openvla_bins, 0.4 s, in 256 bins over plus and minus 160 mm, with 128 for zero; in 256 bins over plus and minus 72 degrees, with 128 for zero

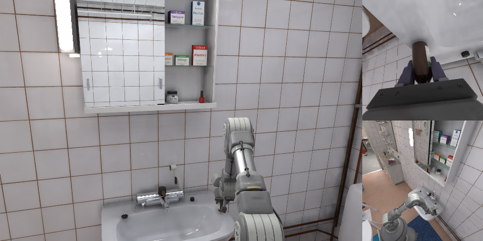R 216 428 1346, -1 59 81, -100 -2 1, 41. Camera 784, 2 -97 -24

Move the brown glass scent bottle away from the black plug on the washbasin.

127 133 129 128 128 128 3
